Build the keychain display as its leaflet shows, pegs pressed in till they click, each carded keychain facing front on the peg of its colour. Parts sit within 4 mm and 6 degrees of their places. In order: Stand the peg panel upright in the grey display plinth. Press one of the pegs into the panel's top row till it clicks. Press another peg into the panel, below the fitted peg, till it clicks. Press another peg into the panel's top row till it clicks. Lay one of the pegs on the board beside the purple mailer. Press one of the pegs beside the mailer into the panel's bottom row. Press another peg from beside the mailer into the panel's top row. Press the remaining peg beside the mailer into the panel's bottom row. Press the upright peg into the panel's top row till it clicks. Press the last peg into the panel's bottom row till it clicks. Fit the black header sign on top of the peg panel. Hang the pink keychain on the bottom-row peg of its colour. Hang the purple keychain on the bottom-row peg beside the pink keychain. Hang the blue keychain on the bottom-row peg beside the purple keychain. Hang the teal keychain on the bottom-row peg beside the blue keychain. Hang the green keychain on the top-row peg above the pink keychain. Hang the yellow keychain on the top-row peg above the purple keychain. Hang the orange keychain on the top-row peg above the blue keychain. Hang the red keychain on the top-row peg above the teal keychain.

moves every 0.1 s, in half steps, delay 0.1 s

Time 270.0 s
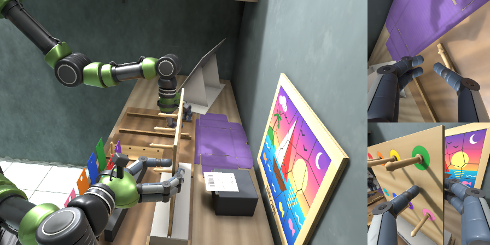C530 R500594363585500553553500415031t500475645i512523646m488523647e390609365 L509629478550580533441559445016t500516645i512483646m488483646e408590485

L510504503546624507500t500501500
L507506504544624510500t500502501
L501506503544622519500
L496506500543620525500
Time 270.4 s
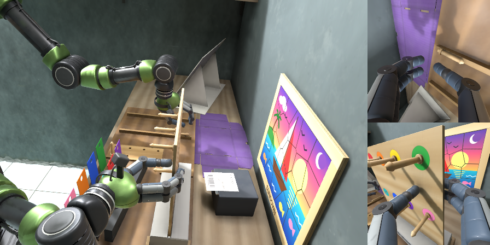C530 R500594363585500553553500415031t500475645i512523646m488523647e390609365 L511630477563576513423563510016t500517645i512484646m488484646e406592484

L492506498544618533500
L488504496545618538500
L487502495545618543500
L485502494544616544500
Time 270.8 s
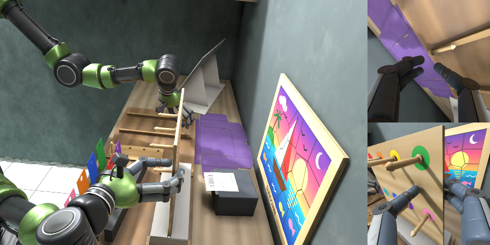C530 R500594363585500553553500415031t500475645i512523646m488523647e390609365 L510631477551586494440541569017t500518646i512484646m488484646e407590484

L486500492544616544500
L487504491544612544500
L490514493536594538500
L494524494530570530500
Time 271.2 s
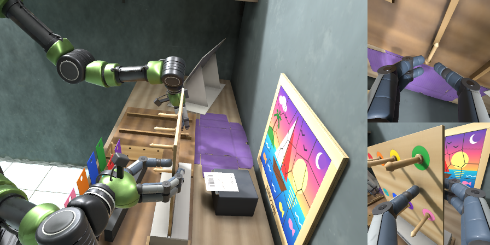C530 R500594363585500553553500415031t500475645i512523646m488523647e390609365 L508632475524597493489510599017t500518646i512484646m488484646e412585481

L496522498518542517500
hold
L497504501
L496500503500502500500
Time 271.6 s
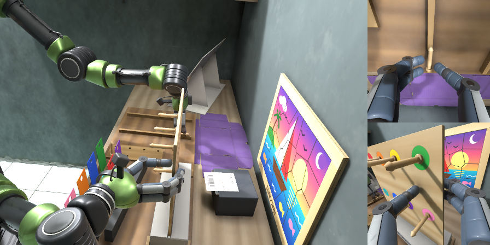C530 R500594363585500553553500415031t500475645i512523646m488523647e390609365 L508635475513599498513500599017t500518646i512484646m488484646e414582479

hold
hold
hold
L499510502498496499500t500499500
L499522502499492497500
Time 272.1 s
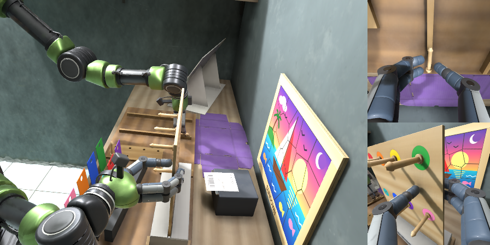C530 R500594363585500553553500415031t500475645i512523646m488523647e390609365 L507635475513599498513500599017t500518646i512484646m488484646e414582479

L501528503
L501524503
L499514502
hold
